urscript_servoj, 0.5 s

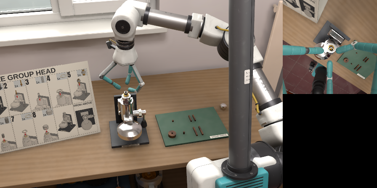R joints 141 -2 -97 62 -59 96 -26, 566 182 219, 7 3 -100, 0 -100 -3, 33, tips 0 -23 168, 20 11 167, -20 11 167. Torso joints 142. Base. Camera -351 365 928, 76 -20 -61, -27 -96 -2
servoj([2.4691, -0.0306, -1.6865, 1.0842, -1.0317, 1.6750, -0.4519])
rq_move(206)
set_thumb([0.000, -0.023, 0.168])
set_index([0.020, 0.011, 0.167])
set_middle([-0.020, 0.011, 0.167])
set_torso([0.142])
set_base([0.000, 0.000, 0.0000])

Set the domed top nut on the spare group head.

servoj([2.4997, -0.0502, -1.6693, 1.0099, -1.0145, 1.7304, -0.4857])
set_base([0.000, 0.000, 0.0001])
